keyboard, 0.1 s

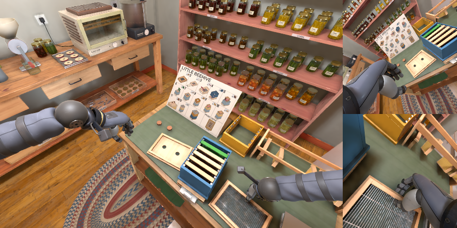R 343 756 218, -21 95 -21, 68 30 67, 18, tips 15 28 125, 24 61 126, 6 60 126, -10 40 66, -21 39 60. L -179 487 352, 0 100 0, -62 0 -78, 24, tips 15 -27 124, 21 -66 125, 4 -66 125, -12 -67 122, -28 -68 109. Base. Camera 1586, 0 72 69, 100 0 0

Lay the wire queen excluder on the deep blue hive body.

R> x17 thumb 1 7 -2 index 0 -3 -1 middle 0 -2 -2 ring 0 0 -2 little 0 0 -2 L> x1
